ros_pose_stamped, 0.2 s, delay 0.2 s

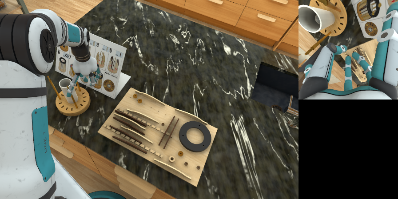R 479 416 208, -2 -1 -100, 39 -92 0, 22, tips 0 -18 147, 111 -36 131, 11 16 147, -11 16 147, -113 -37 129. Base. Camera 190 -143 954, 45 32 -83, 66 -75 7
pose: {position: {x: 0.4787, y: 0.4164, z: 0.2083}, orientation: {x: 0.980, y: 0.198, z: -0.008, w: 0.004}}
gripper: {position: 0.0220}
thumb: {thumb_x: 0.0000, thumb_y: -0.0185, thumb_z: 0.1466}
index: {index_x: 0.1113, index_y: -0.0360, index_z: 0.1307}
middle: {middle_x: 0.0113, middle_y: 0.0155, middle_z: 0.1471}
ring: {ring_x: -0.0113, ring_y: 0.0157, ring_z: 0.1471}
little: {little_x: -0.1126, little_y: -0.0367, little_z: 0.1291}
base: {forward: 0.0000, left: 0.0000, turn_left: 0.000}

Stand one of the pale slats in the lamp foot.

pose: {position: {x: 0.5469, y: 0.3247, z: 0.1748}, orientation: {x: 0.929, y: 0.370, z: -0.012, w: 0.007}}
gripper: {position: 0.0117}
thumb: {thumb_x: 0.0000, thumb_y: -0.0123, thumb_z: 0.1435}
index: {index_x: 0.1105, index_y: -0.0361, index_z: 0.1310}
middle: {middle_x: 0.0072, middle_y: 0.0096, middle_z: 0.1442}
ring: {ring_x: -0.0070, ring_y: 0.0099, ring_z: 0.1441}
little: {little_x: -0.1092, little_y: -0.0354, little_z: 0.1321}
base: {forward: -0.0002, left: 0.0000, turn_left: 0.000}
